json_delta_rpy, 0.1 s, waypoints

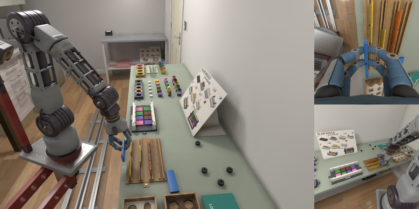R 345 -345 102, 9 -15 -98, 44 -88 17, 4, tips 18 -11 145, 18 9 146, -18 9 145, -18 -11 146. Base. Camera -228 -739 708, 80 32 -50, 36 -93 -1

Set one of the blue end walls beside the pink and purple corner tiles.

{"arm": {"position": {"x": 41.7, "y": 0.9, "z": 43.1}, "rotation": {"roll": 2.1, "pitch": -0.6, "yaw": -13.2}, "grip": 0.00, "thumb": {"thumb_x": 0.0, "thumb_y": 17.5, "thumb_z": -9.0}, "index": {"index_x": 0.0, "index_y": -25.4, "index_z": -14.6}, "middle": {"middle_x": 0.0, "middle_y": -24.1, "middle_z": -13.8}, "ring": {"ring_x": 0.0, "ring_y": 26.5, "ring_z": -14.7}}, "base": {"forward": -0.3, "left": -0.3, "turn_left": 0.0}}
